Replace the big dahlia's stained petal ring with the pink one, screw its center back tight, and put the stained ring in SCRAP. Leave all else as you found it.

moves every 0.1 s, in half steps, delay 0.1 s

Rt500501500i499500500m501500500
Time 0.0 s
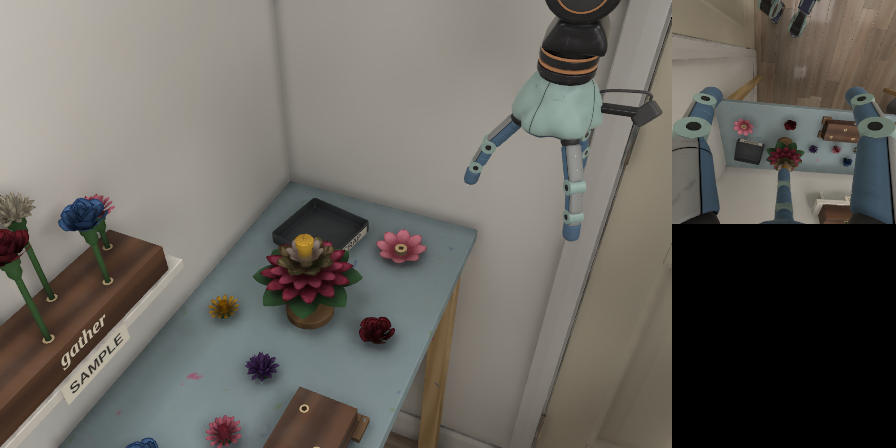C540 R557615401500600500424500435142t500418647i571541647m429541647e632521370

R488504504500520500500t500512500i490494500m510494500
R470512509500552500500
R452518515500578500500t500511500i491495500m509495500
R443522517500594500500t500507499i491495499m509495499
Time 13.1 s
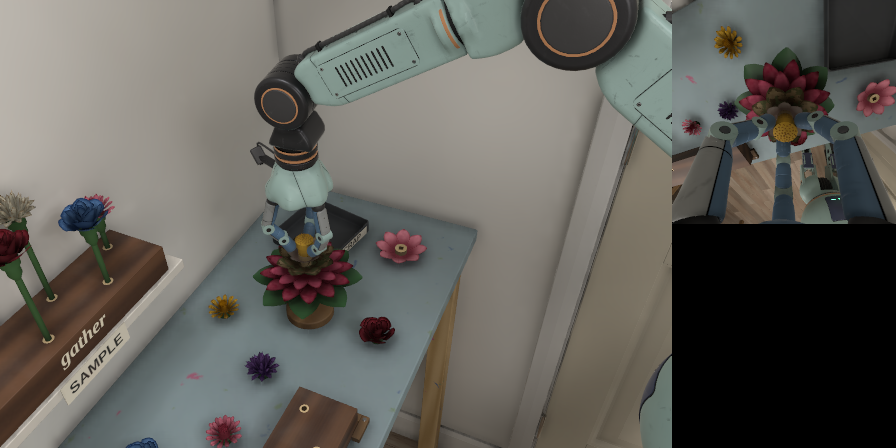C540 R482658427500600500595500531025t500480647i519511647m482509648e556559400

R501500502500388500500t500512494i481489490m519491489
R500498500500386500500t500513494i481489490m521491488
R498498501500382500500t500514493i479488488m523490486
R498498501500382500500
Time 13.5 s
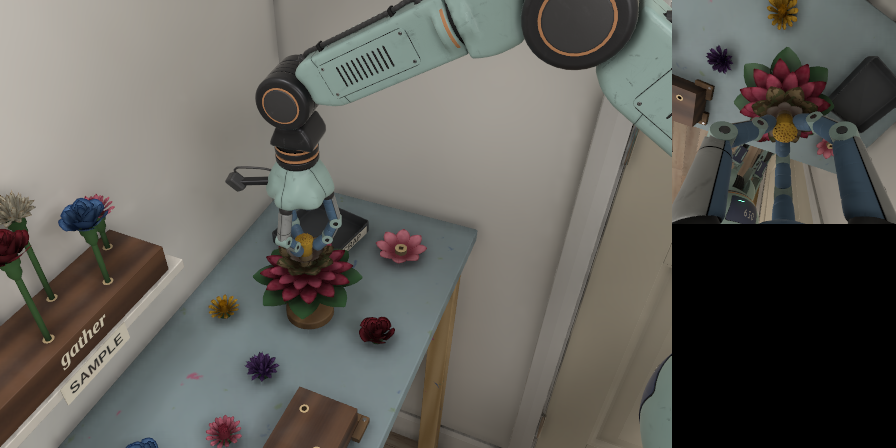C540 R482658427500600500540500592022t500482646i517510646m483508647e556559400

R497498500500384500500i480488488m523491486
R497498500500386500500
R497498500500382500500
R497498500501386502500
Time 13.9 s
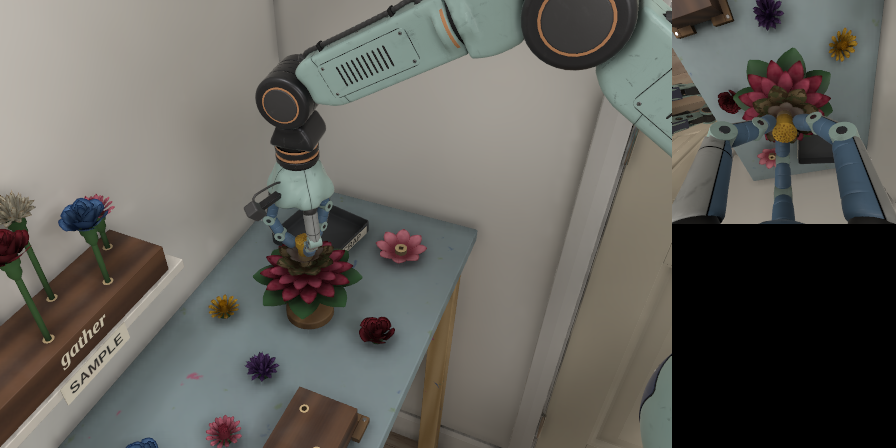C540 R482658427500600500456500590022t500482646i517510646m483508646e556559400

R499498498501382502500
R498498497500384500500m524492486
R498498497502382499500
R498498497502382499500
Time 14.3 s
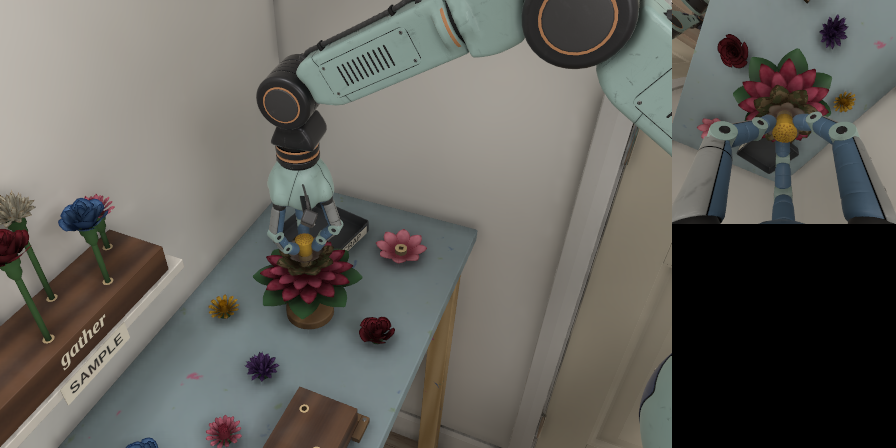C540 R482658427500600500403500524022t500482646i517510646m484508646e557559400

R498498497500384500500
R498498497500386500500
R499498496500384500500
R499498496502384499500
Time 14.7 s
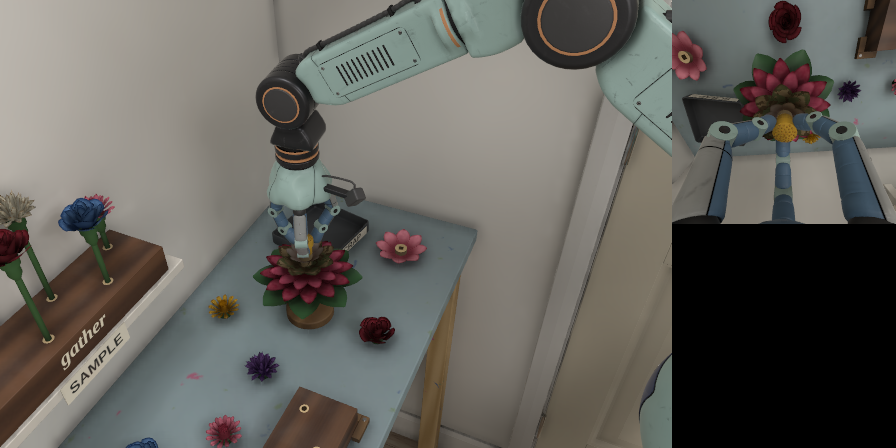C540 R482658427500600500419500441022t500481646i517510646m484508646e556559400

R500498497502384499500m525493486
R500498497500386500500
R500498497500382500500
R502498496500384500500
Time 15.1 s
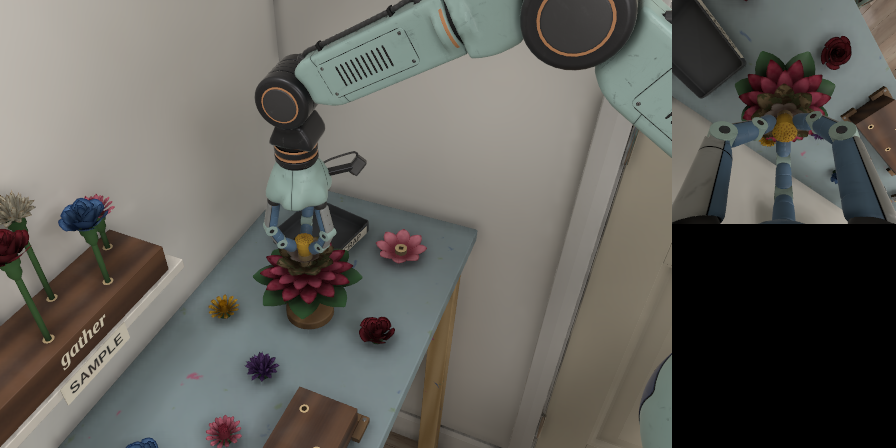C540 R482658427500600500505500400022t500482646i518509646m484508646e556559400

R502498496502386499500
R502498499502394499500
R502498499500432500500i479490489
R502498499500476500500
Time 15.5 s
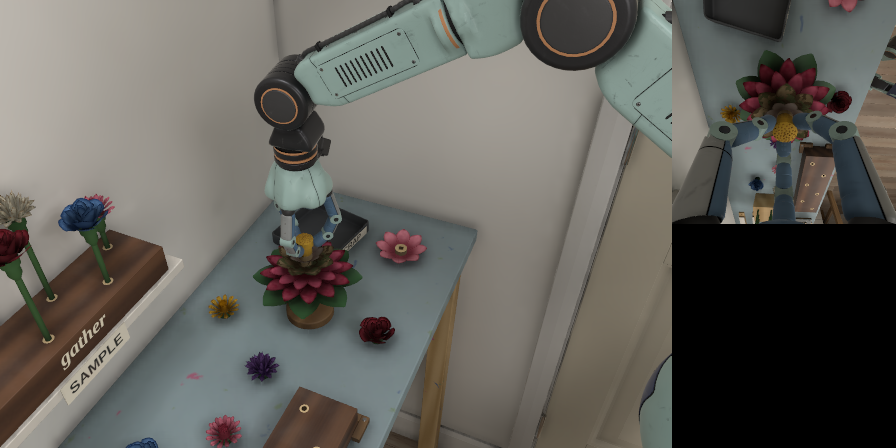C540 R482658427500600500567500426022t500482646i518509646m485509646e556559400

hold
R502498499500500500500
Rt500511495i483492491m518493490
Rt500504499i494497498m507498498
R503498500500502500500t500499500i501500500m499501500
R502496499500512500500t500497500i503502500m497502500
R502498499500528500500t500496500i503502500m497502500
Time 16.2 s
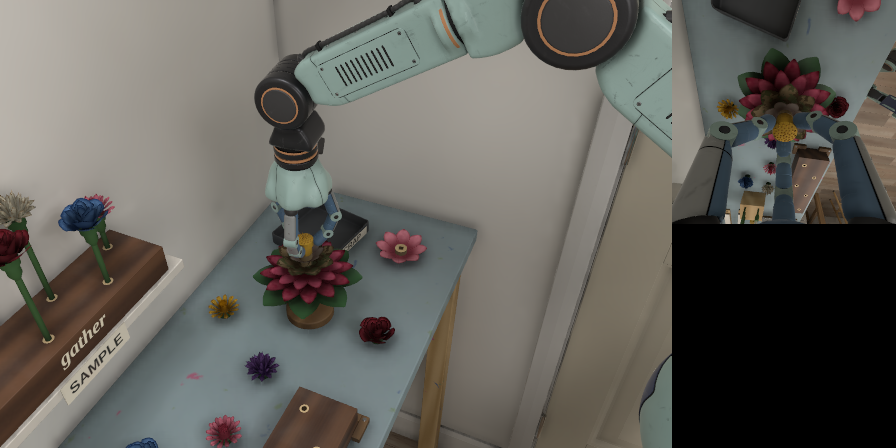C540 R482657427500600500570500429024t500480646i519510646m483509647e556559399

R500498500500564500500
R500500500498598501500i501501500m498501500
R500500500498616501500m497502500
R500500500500618500500t500499500i500501500
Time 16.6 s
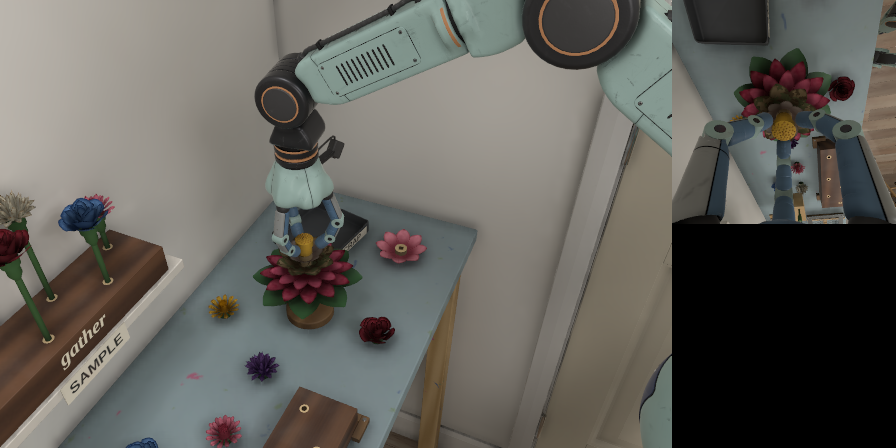C540 R482657427500600500532500405031t500477646i522511646m481511647e557558399

R500500500500618500500
R500500500498620501500t500499500
R500500500498620501500t500499500
R500500500500618500500
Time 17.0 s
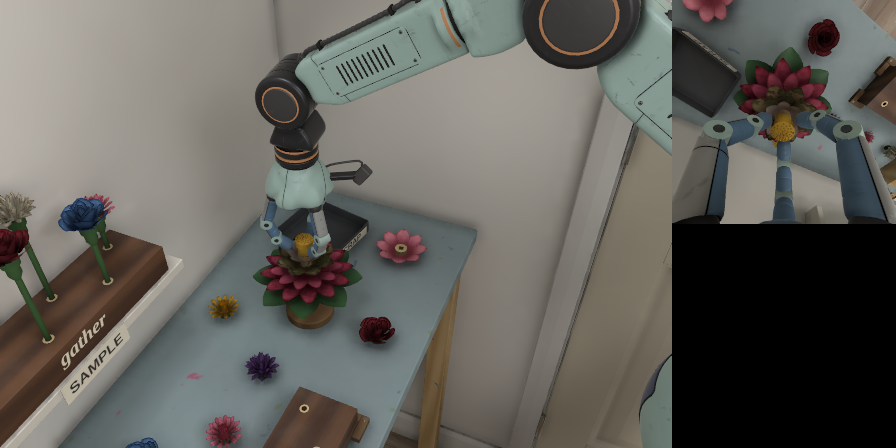C540 R482657427500600500437500422033t500476646i522512646m478512647e557558399

R500500500500616500500
R500500500498620501500
R500500500498618501500
R500500500500616500500
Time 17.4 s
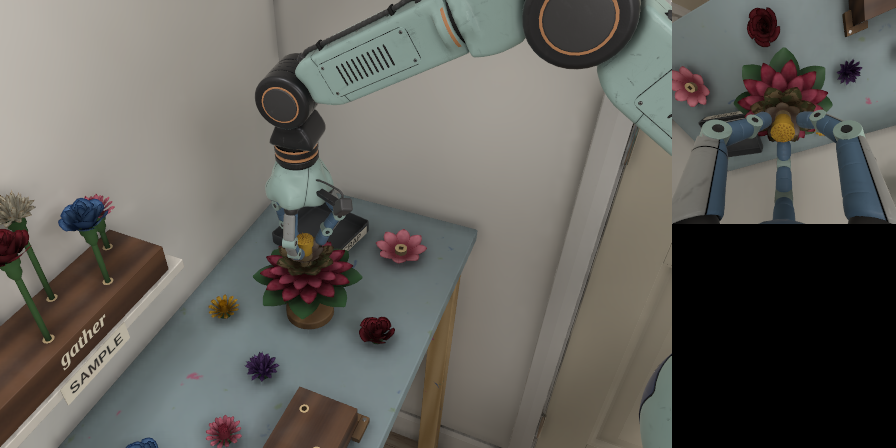C540 R482657427500600500401500488034t500475646i522512646m478512647e557558399

R500500500500618500500
R500500500498620501500
R500500500498618501500
R500500500500618500500
